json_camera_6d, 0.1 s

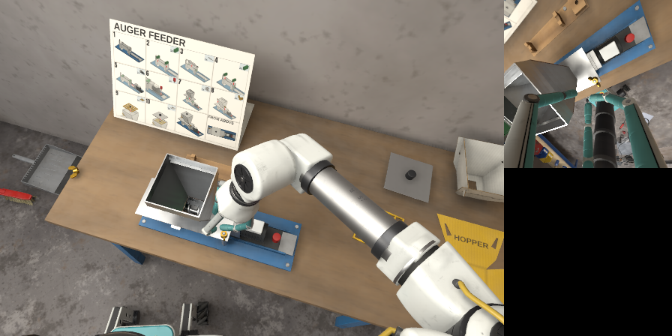R -76 129 775, -32 43 84, 21 90 -38, 23, tips 0 -31 199, 10 5 199, -9 6 199. Base. Camera 933, 4 -46 -89
{"arm": {"position": [-0.076, 0.129, 0.775], "rotation": [0.926, -0.053, 0.375, 0.207, 0.901, -0.382], "gripper": 0.023, "thumb": [0.000, -0.031, 0.199], "index": [0.010, 0.005, 0.199], "middle": [-0.009, 0.006, 0.199]}, "base": [0.000, 0.000, 0.000]}

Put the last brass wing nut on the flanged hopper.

{"arm": {"position": [-0.102, 0.087, 0.725], "rotation": [0.899, -0.163, 0.406, 0.316, 0.883, -0.347], "gripper": 0.022, "thumb": [0.000, -0.031, 0.199], "index": [0.009, 0.005, 0.199], "middle": [-0.009, 0.006, 0.199]}, "base": [0.000, 0.000, 0.000]}
